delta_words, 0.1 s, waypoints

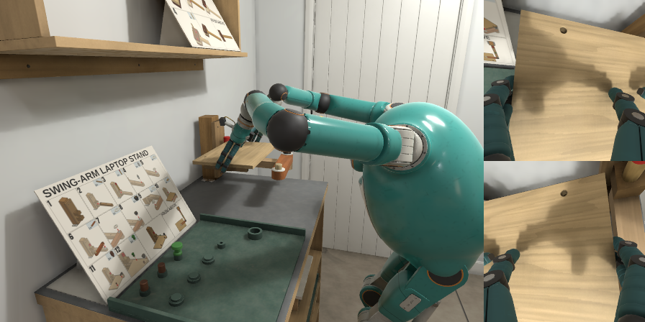R 13 298 1234, -53 85 0, 35 22 91, 125, tips 0 -72 145, 12 70 147, -12 70 146. L -54 301 1051, -40 84 36, 36 -22 91, 125, tips 0 71 146, 12 -70 147, -12 -70 147. Base. Camera 510, -1 29 96, 100 3 0

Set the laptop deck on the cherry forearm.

R left 1 up 4 near 12 tipnear 1 tipleft 1 close 15t500500500i500484503m500475506 L right 5 up 4 away 9 tipaway 1 cw 1 close 14t500500500i500517504m500519505 B483498500
